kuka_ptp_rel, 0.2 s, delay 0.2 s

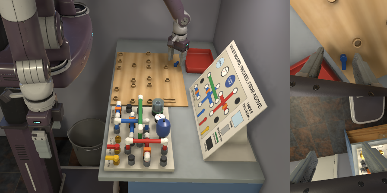R joints 80 15 15 148 -2 2 -78, 95 -380 247, 0 0 -100, 0 100 0, 94. L joints 16 63 31 53 0 33 31, 514 321 63, 0 -1 -100, -74 67 0, 61. Torso joints 925. Base. Camera 322 -905 828, 3 77 -63, 100 -1 4

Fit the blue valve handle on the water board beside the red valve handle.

R: PTP_REL {A1 -0.11, A2 -0.06, A3 0.06, A4 -0.02, A5 -0.13, A6 0.02, A7 0.23}
L: PTP_REL {A1 0.40, A2 1.03, A3 -0.78, A4 -0.95, A5 -0.38, A6 0.93, A7 2.21}
